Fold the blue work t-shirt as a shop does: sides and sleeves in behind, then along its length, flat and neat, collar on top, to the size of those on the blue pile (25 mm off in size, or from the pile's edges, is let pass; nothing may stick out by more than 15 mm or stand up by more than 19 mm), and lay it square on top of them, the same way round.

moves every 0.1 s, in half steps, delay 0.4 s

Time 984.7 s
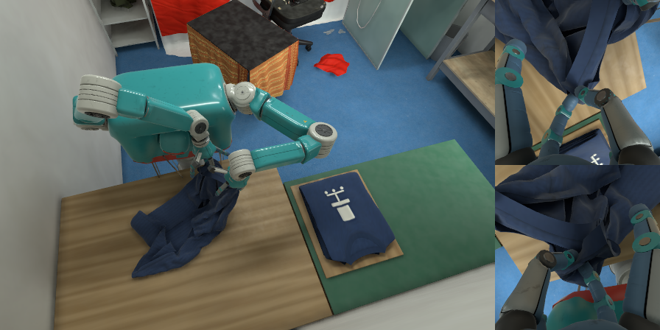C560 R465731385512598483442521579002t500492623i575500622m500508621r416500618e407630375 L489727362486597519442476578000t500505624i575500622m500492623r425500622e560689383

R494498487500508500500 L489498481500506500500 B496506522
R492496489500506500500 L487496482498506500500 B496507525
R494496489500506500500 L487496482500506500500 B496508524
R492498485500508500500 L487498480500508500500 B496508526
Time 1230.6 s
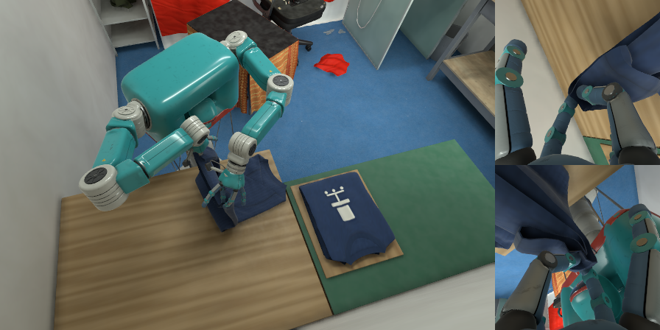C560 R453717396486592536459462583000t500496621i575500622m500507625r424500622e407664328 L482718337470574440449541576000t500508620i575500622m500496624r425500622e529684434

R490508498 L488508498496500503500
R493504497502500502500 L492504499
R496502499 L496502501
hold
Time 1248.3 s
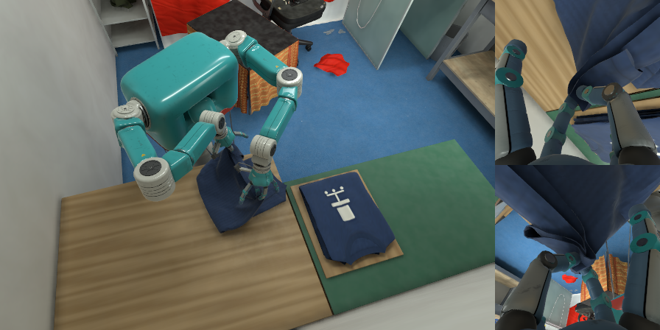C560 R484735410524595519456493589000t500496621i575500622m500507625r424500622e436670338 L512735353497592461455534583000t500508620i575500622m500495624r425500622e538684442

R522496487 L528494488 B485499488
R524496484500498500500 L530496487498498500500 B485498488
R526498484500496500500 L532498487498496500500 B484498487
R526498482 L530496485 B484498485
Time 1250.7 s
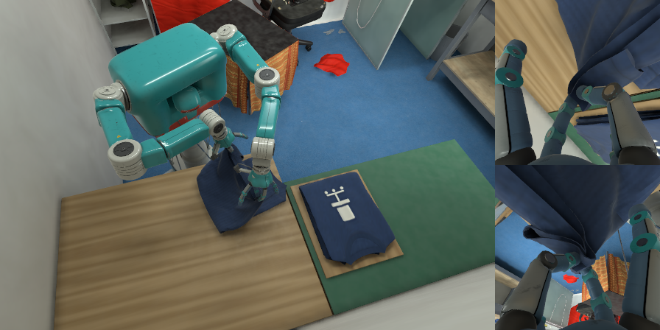C560 R484735409524595519457493590000t500496621i575500622m500507625r424500622e412676357 L512735352496592460456534583000t500508620i575500622m500495624r425500622e519686445

R510498513500494498500 L521498517500494500500 B497491483
R510498513500494500500 L521496519500494500500 B497490482
R512498514500494500500 L525496520500494500500 B497489482
R515498516500492500500 L528496522500492500500 B497488481
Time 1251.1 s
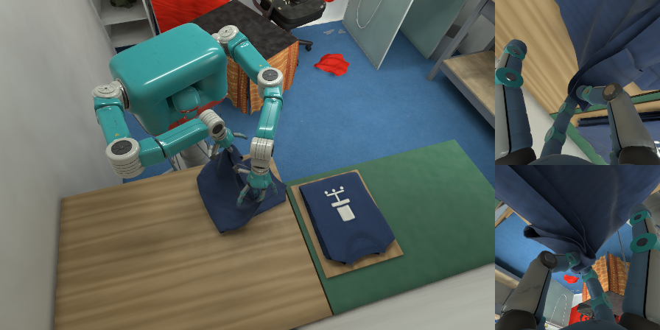C560 R483735408524595519457493590000t500496621i575500622m500507625r424500622e410676359 L510735351495592460457534584000t500508620i575500622m500495624r425500622e522686444

R515496516500492500500 L528498524500492500500 B497487480
R515496516498492500500 L530498526500492500500 B497486479
R515498518498492500500 L532498526500492500500 B496485479
R517498518500492500500 L534496527500492500500 B496484478
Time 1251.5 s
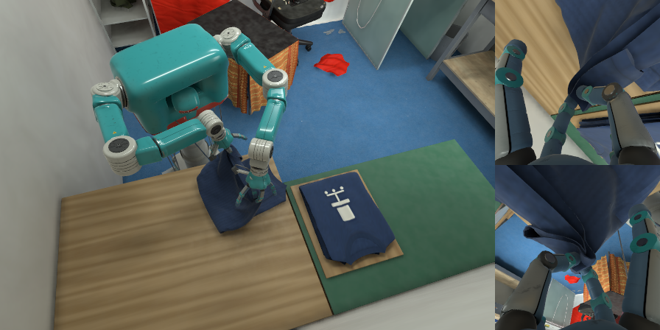C560 R483735408525595519458493590000t500496621i575500622m500507625r424500622e407677361 L509735350495592461458534584000t500508620i575500622m500495624r425500622e527686442

R515496518500492500500 L533496529500492500500 B496483475
R515496516500492500500 L530498526500492500500e532504524 B496482476
R519498519500490500500e522498513 L536498527500490500500e532504527 B496481476
R519496521500490498500 L537496531500490500500 B496480476
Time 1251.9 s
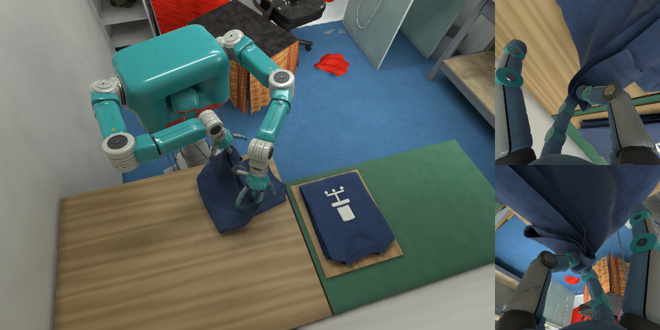C560 R483735408525595518458493590000t500496621i575500622m500507625r424500622e405677364 L509736350495592461458534584000t500508620i575500622m500495624r425500622e533685441

R517496522500490498500 L537494531500490500500 B496479478
R517498522500490500500 L539498533500490500500 B496478477
R519498521500490500500 L537498531500490500500 B496477477
R517498520500490500500 L535498529502490500500 B496475477
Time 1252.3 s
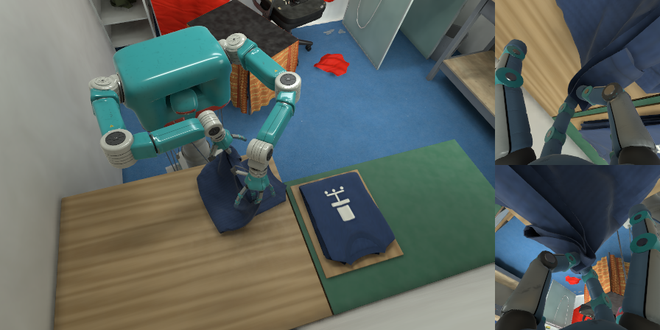C560 R482735407525595518459493591000t500496621i575500622m500507625r424500622e402678369 L508736349494592461458534584000t500508620i575500622m500495624r425500622e538685437

R517496520500492500500 L535496529502490500500 B496474477
R517496520500492500500 L533496529500492500500 B496473477
R517498520500492500500 L533498529500492500500 B496472478
R515498518500492500500 L532498527500492500500 B496471478
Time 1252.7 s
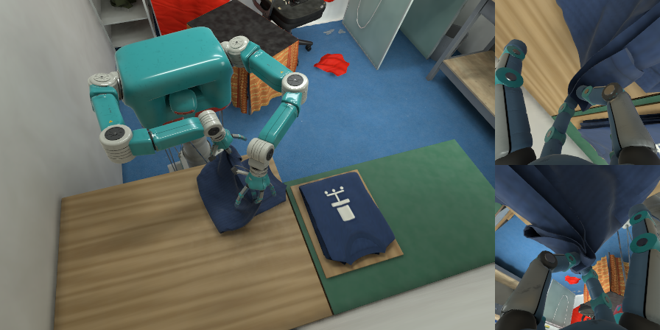C560 R482736407525595519458493590000t500496621i575500622m500507625r424500622e401678374 L509736349495592460458534584000t500508620i575500622m500495624r425500622e545684435

R513496518500492500500 L530496526500492500500 B497470478
R513496518500492500500 L528496524500492500500 B497469478
R515498516500492500500 L528498524500492500500 B498468484
R517498520500492500500 L534498527500492500500 B498467484
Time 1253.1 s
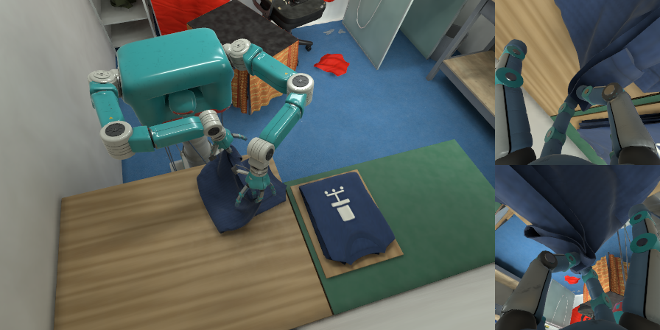C560 R483735408525595519458493591000t500496621i575500622m500507625r424500622e400679377 L509735350495592461457534584000t500508620i575500622m500495624r425500622e548683433

R515496516500492498500 L528496524500492500500 B498466487
R513498516500492498500 L526496524500492500500 B499466487
R508498513 L519496519 B499466484
R507498509500496500500 L514498512500496500500 B499465490
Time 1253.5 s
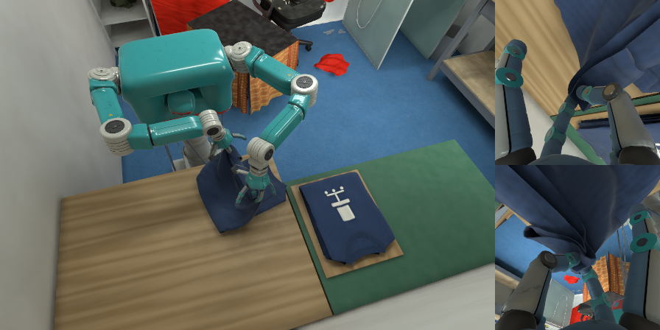C560 R482735408525595519458493590000t500496621i575500622m500507625r424500622e399679381 L509736350495592461458534584000t500508620i575500622m500495624r425500622e552683431

R510496513498494500500 L521498517500494500500 B500464491
R508496513 L515496516 B501464490
R505496507500498500500 L510496511500498500500 B501463495
R505498509500496500500 L512496512500496500500
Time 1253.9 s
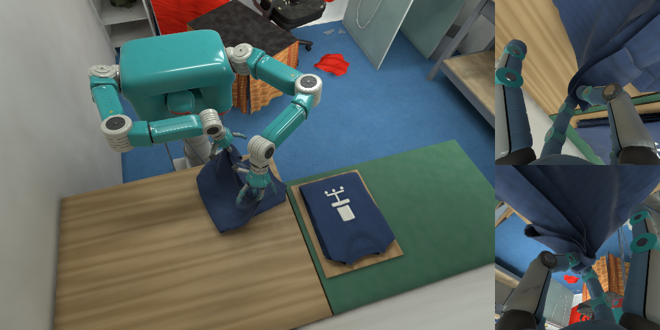C560 R483736409525595519457493590000t500496621i575500622m500507625r424500622e399680384 L510735352496592461456534583000t500508620i575500622m500495624r425500622e555682432

R505496509 L512496512 B501463498
R503496504 L507498507
hold
R500498502
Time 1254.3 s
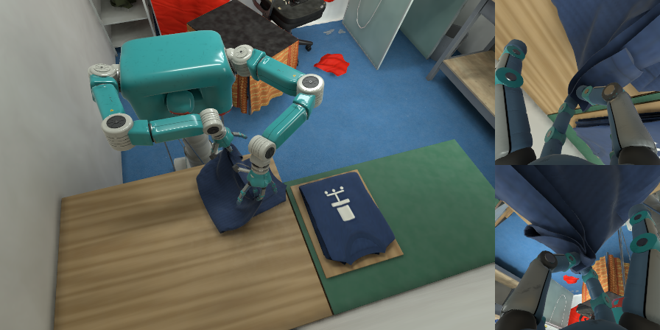C560 R483735409525595519456493590000t500496621i575500622m500507625r424500622e399680385 L511736352496592461456533583000t500508620i575500622m500495624r425500622e557681431

L501496504
R501498506500498500500
L503496504500498500500
hold
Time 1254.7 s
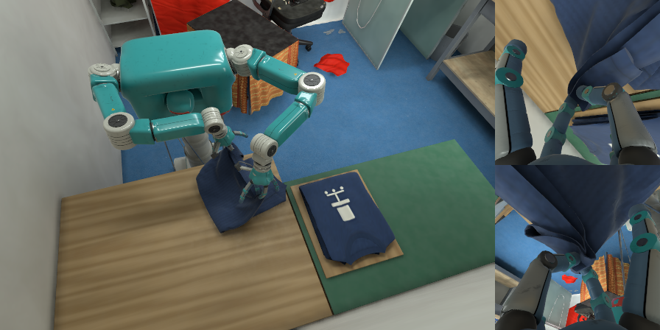C560 R484735410524595519455494589000t500496621i575500622m500507625r424500622e399680386 L512736354496592461455534583000t500508620i575500622m500495624r425500622e558681433

hold
hold
B500500500
hold
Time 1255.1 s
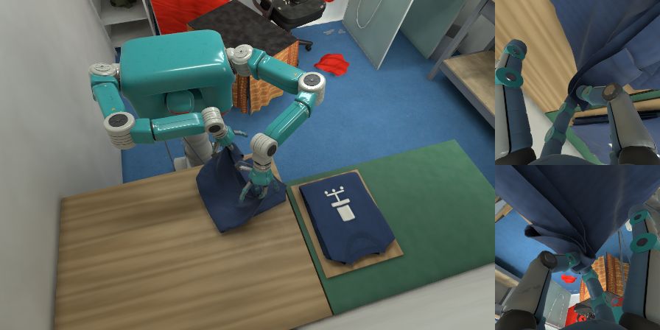C560 R484735411524595519455494589000t500496621i575500622m500507625r424500622e400680386 L512735354496592461455533583000t500508620i575500622m500495624r425500622e558681433

hold
R503496504500498500500 L507494505500498500500
R502494502 L507494503
R497488505 L498488502
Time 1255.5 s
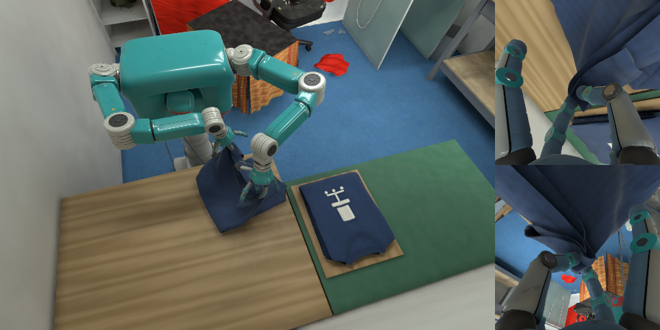C560 R484736411524595519455493589000t500496621i575500622m500507625r424500622e399680387 L512736354496592461455533583000t500508620i575500622m500495624r425500622e558681433

R490484500 L490484498500500498500
R489484494502502498500 L485482494
R489482494 L485480494500500498500
R485478494 L485478494
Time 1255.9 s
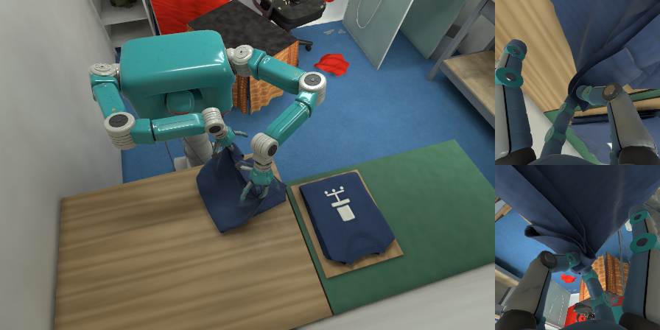C560 R484735411524595520454493589000t500496621i575500622m500507625r424500622e400680387 L513735354496592461454533582000t500508620i575500622m500495624r425500622e558681433

R483472496 L485474494498502498500
R483470494502500500500 L483470492497500496500
R482468491 L480468491499500496500
R478466489502500498500 L476464491
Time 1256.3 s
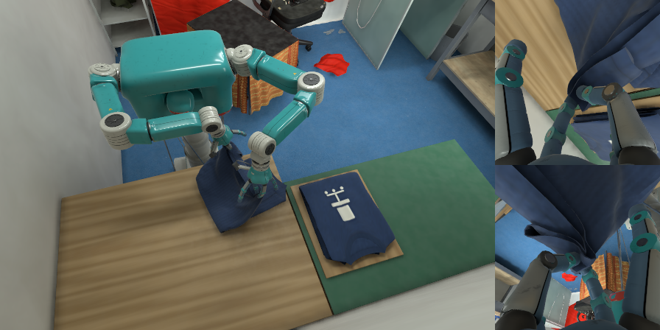C560 R482732410525595520455493589000t500496621i575500622m500507625r424500622e397679385 L511732353497592461454534582000t500508620i575500622m500495624r425500622e556680431

R474462492502500498500 L474462492499500496500
R472460490504500497500 L472460490
R470460486 L470460486499498496500
R469460484502500498500 L467460485499498496500
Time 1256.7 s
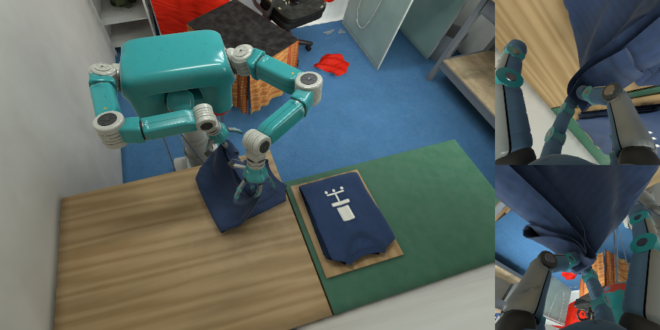C560 R478726408525594521455493589000t500496621i575500622m500507625r424500622e393676384 L507726351499592460455535582000t500508620i575500622m500495624r425500622e553677428

R467458485502502498500 L465458485499500496500
R466458487 L465456485
R465458485 L463456485498500498500
R465456483 L463456485
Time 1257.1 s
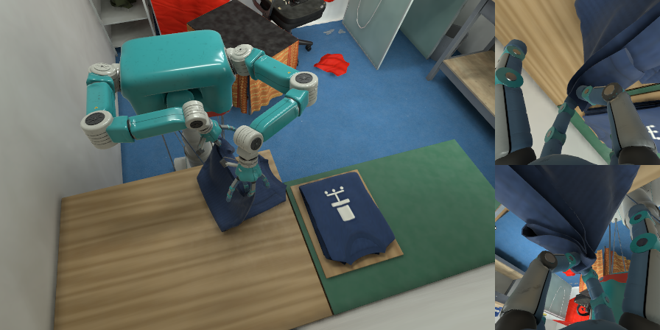C560 R472718405527594523454492589000t500496621i575500622m500507625r424500622e386673382 L501718348501592460456536582000t500508620i575500622m500495624r425500622e548673424

R463456481500500502500 L461456484500500498500
R461456482 L459456484
R461458482 L457460484
R459464482 L457462484
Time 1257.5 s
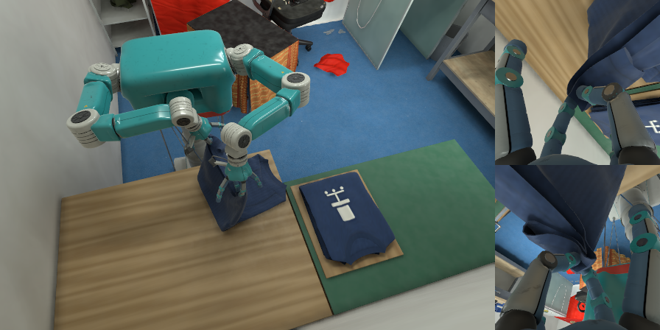C560 R465710401528593523455492589000t500496621i575500622m500507625r424500622e378669381 L494710345503592460456537582000t500508620i575500622m500495624r425500622e540669420

R459470480 L457468484
R459478480500500502500 L457476484500500498500
R459486480 L457484482498500498500
R459494480 L455494483496500501500
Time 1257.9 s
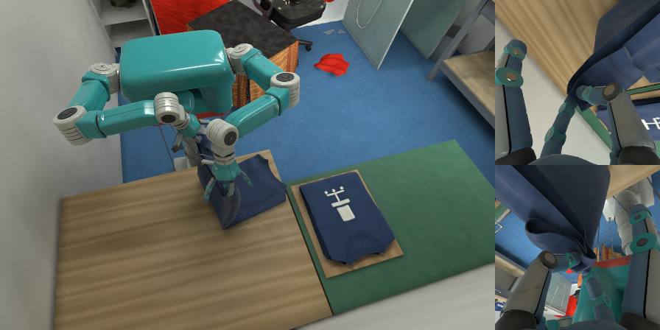C560 R457701397528593523455491589000t500496621i575500622m500507625r424500622e371666381 L485701341503592460457537582000t500508620i575500622m500495624r425500622e530665415

R456502478498498502500 L453502483494500503500
R456508476 L453508483493500505500
R454512477498500502500 L453512483493502505500
R452516477 L451516481495502505500
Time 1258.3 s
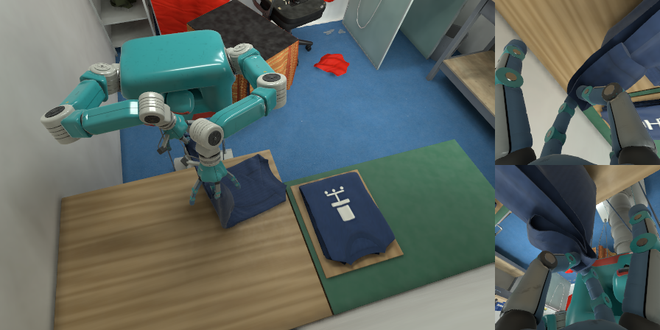C560 R447696392527594523455491589000t500496621i575500622m500507625r424500622e363664381 L475696337504592460457538582000t500508620i575500622m500495624r425500622e519662412

R454520477500500502500 L451520481495502505500
R454522479500500502500 L453522483493502505500
R457524480498500502500 L455524484493502505500
R459524480499500504500 L457522484493500505500
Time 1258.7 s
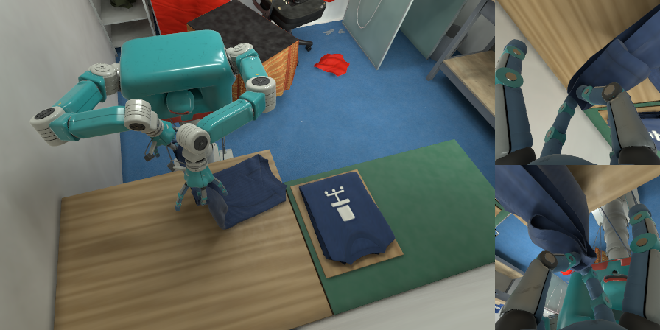C560 R438698386526594522454492589000t500496621i575500622m500507625r424500622e354667380 L465698332501590456456540581000t500508620i575500622m500495625r425500622e510664409

R461526482499500504500 L459524484491500507500
R463528483497500505500 L461528486491502507500
R465532483497500507500 L464534487489504508500
R465536485497500507500 L466536489489502508500
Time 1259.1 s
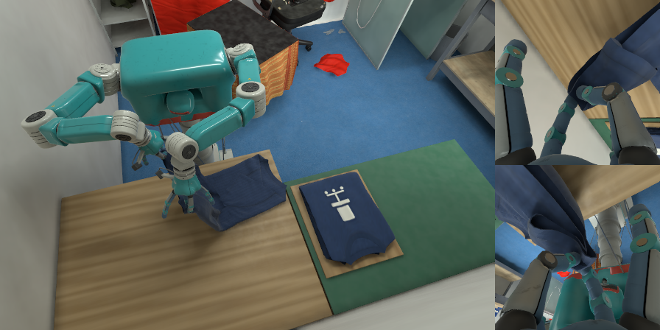C560 R428704380524595521455492589000t500496621i575500622m500507625r424500622e345670381 L454704328497588453455541579000t500508620i575500622m500495625r425500622e502668407

R468538487497500507500 L466538489489502508500
R467538485497500507500 L466540489489502510500
R470538486497498505500 L468538489491502507500
R472538488497498505500 L470536488491502505500
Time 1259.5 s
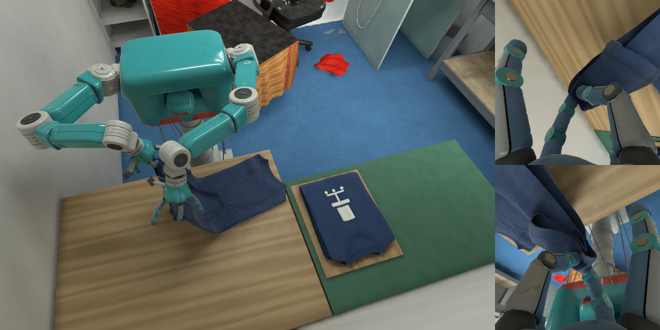C560 R419711376521596520455491589000t500496621i575500622m500507625r424500622e339674382 L446711324492584447454544577000t500508620i575500622m500495625r425500622e498673406

R472534488497500507500 L470536490491502505500
R474532490 L474534492491502505500
R476530491497500505500 L478530491492500503500
R479526493497500505500 L480526491492500503500
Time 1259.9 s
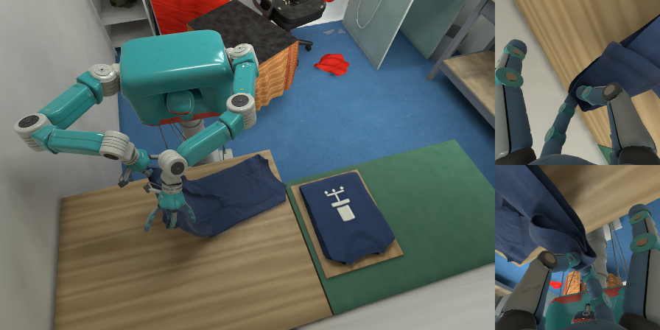C560 R412721372516597517455492589000t500496621i575500622m500507625r424500622e333678383 L438721320486579440452547574000t500507620i575500622m500495625r425500622e494681405

R483524494499500504500 L481524495
R485522494499500504500 L485520494494500501500
R487518496 L485518496494500501500
R488514498498500502500 L488516498494500503500
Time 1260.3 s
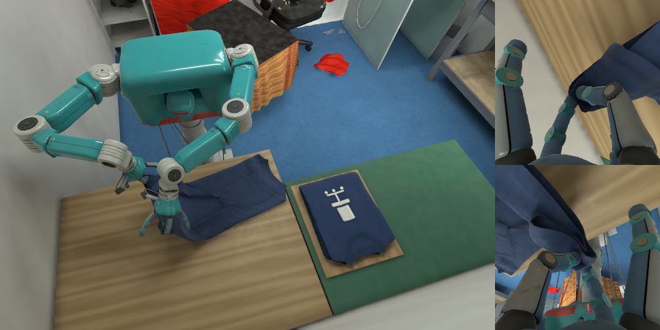C560 R406729369512598515455492589000t500496621i575500622m500507625r424500622e330681384 L432729317483575436451550571000t500507620i575500622m500495625r425500622e490686405

R490512498 L491512497
R494510499 L493508497496500501500
R494506499 L494506499
R496502501498500502500 L496502501
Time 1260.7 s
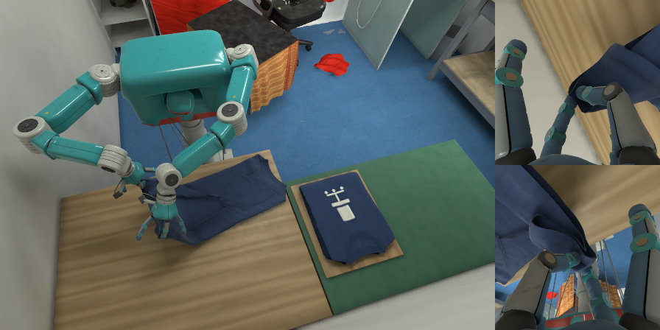C560 R403734368510598515456491589000t500496621i575500622m500507625r424500622e329683384 L429734316482572433450553569000t500507620i575500622m500495625r425500622e487689405

R498500502 L498500502t500475480
R500498502
hold
hold
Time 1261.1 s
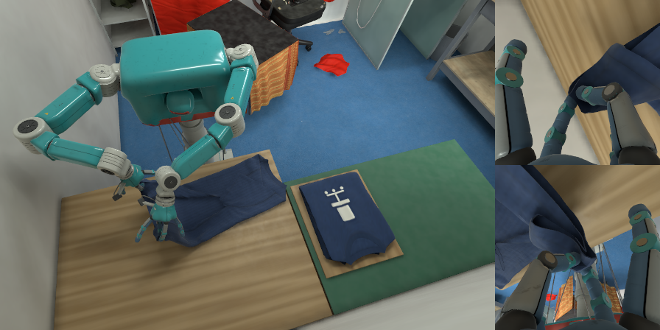C560 R401736367509599514456491589000t500496621i575500622m500507625r424500622e328684385 L427736315482570431450554568000t500507620i575500622m500495625r425500622e485691405

hold
hold
hold
hold
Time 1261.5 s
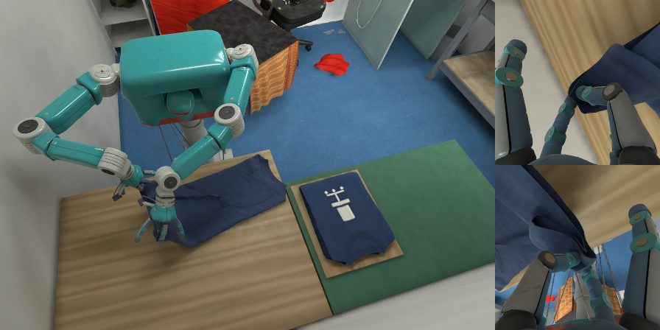C560 R401737367508599514456491589000t500496621i575500622m500507625r424500622e328684385 L427737315482570431450554568000t500507620i575500622m500495625r425500622e485691405

hold
R502498502 L504496501 B500500499
R502498502500498500500 B500500497
R504496501 L504496501 B500500494
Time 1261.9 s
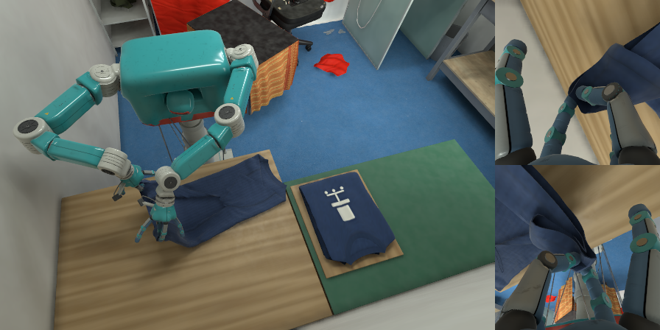C560 R401737367508599514456491589000t500496621i575500622m500507625r424500622e328684385 L427737315482570431450554568000t500507620i575500622m500495625r425500622e485691405

R504496501 L507496503 B500500492
R506496501500498500500 L511496504500498500500 B500500490
R510498499 L514498502 B500499488
R512498498500496500500 L518498501500496500500 B500499487
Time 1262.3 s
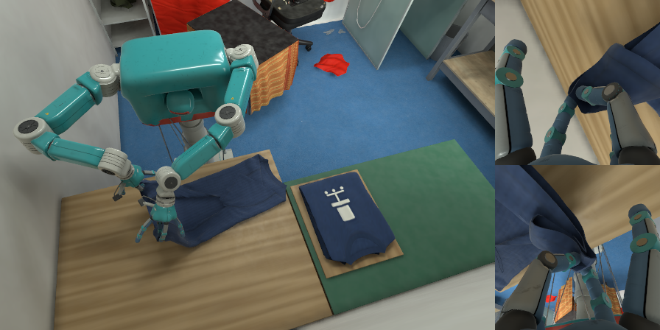C560 R401737367508599514456491589000t500496621i575500622m500507625r424500622e328684385 L427737315482570431450554568000t500507620i575500622m500495625r425500622e485691405

R514496498500496500500 L522498501500494500500 B500498485
R518496497500496500500 L527498502 B500498484
R519496495500494500500 L531498501500496500500 B500497483
R521498495500494500500 L533498501500492500500 B500496481
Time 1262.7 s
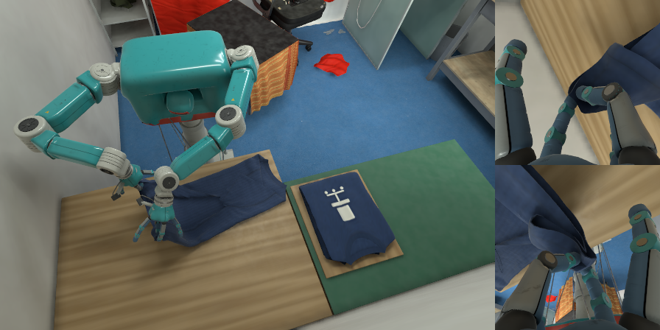C560 R400737367508599514457491590000t500496621i575500622m500507625r424500622e328684387 L425737315480570432451553569000t500507620i575500622m500495625r425500622e486690403

R523498494500494498500 L535496503500492500500 B500495479
R523496494500492498500 L537496503500494500500 B500494479
R527496494498492500500 L542498500500492500500 B500493478
R529498494498492500500 L544498499500492500500 B500492477
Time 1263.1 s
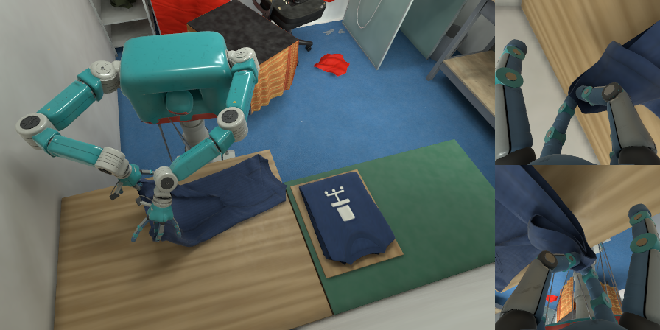C560 R399737367509599514458491590000t500496621i575500622m500507625r424500622e328685390 L424737315479570432452553570000t500507620i575500622m500495625r425500622e488690399

R529498494500492500500 L545496501500492500500 B500491477
R529496492500492500500 L545496501500490500500 B501490476
R529496494500490500500 L545498501500490500500 B501489475
R529496492500490500500 L545498501500492500500 B501488477
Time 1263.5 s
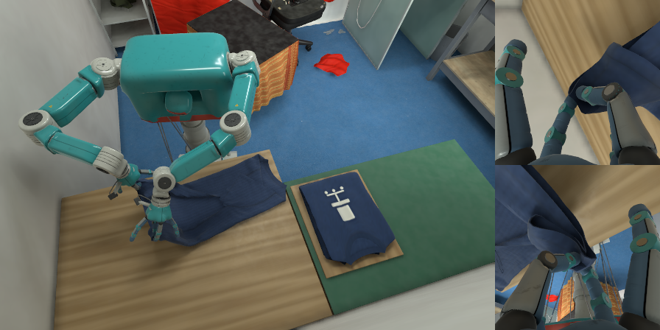C560 R398737368509599513459492591000t500496621i575500622m500507625r424500622e329685395 L422737315479570432452553570000t500507620i575500622m500495625r425500622e492688393

R533496493500490500500 L551496500500492500500 B502487476
R531496493500492500500 L549496501500490500500 B502486475
R531498491500492500500 L547498501500490500500 B502485478
R531496493498490500500 L547498503500492500500 B503484476
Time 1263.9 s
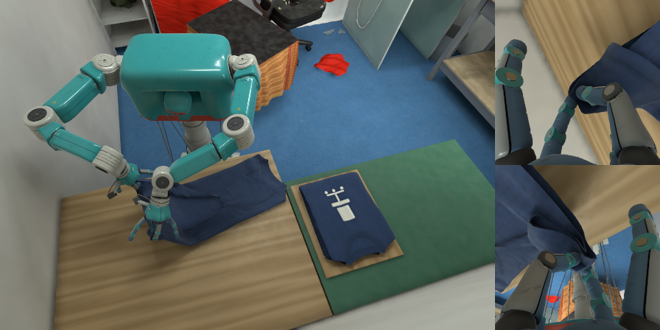C560 R398737368509599513459491591000t500496621i575500622m500507625r424500622e330686398 L422737316479570432452553570000t500507620i575500622m500495625r425500622e494687390

R530496496498492500500 L543496502500492500500 B504483477
R527498492500492500500 L542498500500490498500 B504482481
R531498491500490500500 L548498499500490498500 B503481484
R532496495500492500500 L549496503500492500500 B503480484
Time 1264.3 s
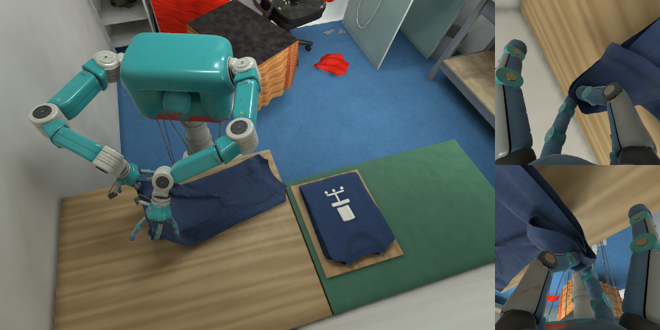C560 R398737368509599514459491591000t500496621i575500622m500507625r424500622e333686402 L422737316479570432452553570000t500507620i575500622m500495625r425500622e497686385

R528496498500494500500 L539494504500494500500 B504480482
R519498495500494500500 L529498502500494500500 B504479485
R519498493500494500500 L530500500500494500500 B503478491
R526496496498494500500 L537496503500494500500 B503478491
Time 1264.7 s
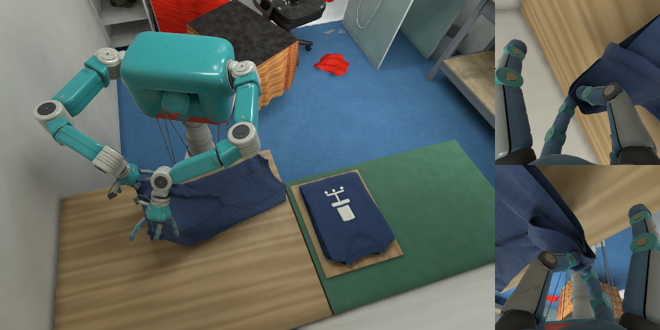C560 R398737368509599514458491590000t500496621i575500622m500507625r424500622e336686405 L423737316480571432452553570000t500507620i575500622m500495625r425500622e499685380

R518494499498494500500 L529494504500494500500 B503478489
R508498499 L514498502500496500500 B503477492
R510498499500498500500 L514498500 B503477494
R510496500500498500500 L514496502498498500500
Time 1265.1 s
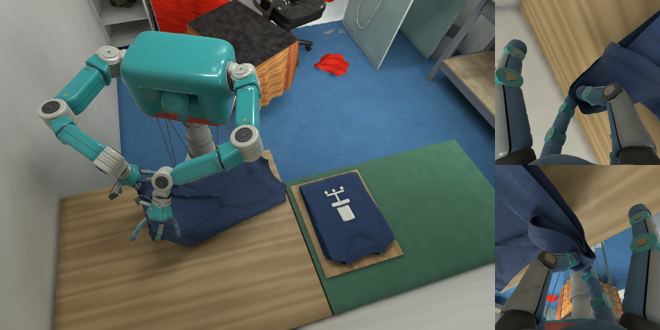C560 R399737368509599514458491590000t500496621i575500622m500507625r424500622e339686407 L424737315480571432452553570000t500507620i575500622m500495625r425500622e501684377

R510496500500496500500 L515496504498496500500 B503476499
R510498502 L513496506
R509498505 L511498508500498500500 B506476498
R508496513500498500500 L512496512 B508476496
